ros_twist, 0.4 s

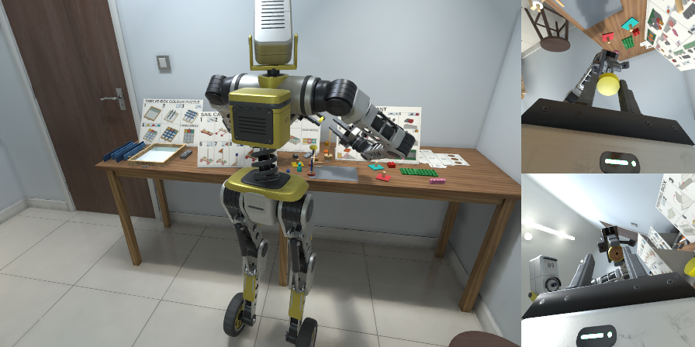R 464 -124 244, 18 84 50, 50 36 -79, 52. L 461 -61 254, 1 -85 -52, 88 -24 41, 37. Base. Camera -889 -400 643, 81 40 -44, 43 -90 -3

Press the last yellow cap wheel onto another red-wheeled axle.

right_twist: {linear: {x: -0.003, y: -0.013, z: 0.014}, angular: {x: 0.00, y: 0.00, z: 0.00}}
right_gripper: {position: 0.052}
left_twist: {linear: {x: -0.091, y: -0.002, z: -0.096}, angular: {x: 1.08, y: 0.15, z: 0.17}}
left_gripper: {position: 0.027}
cmd_vel: {linear: {x: 0.000, y: 0.000}, angular: {z: 0.000}}
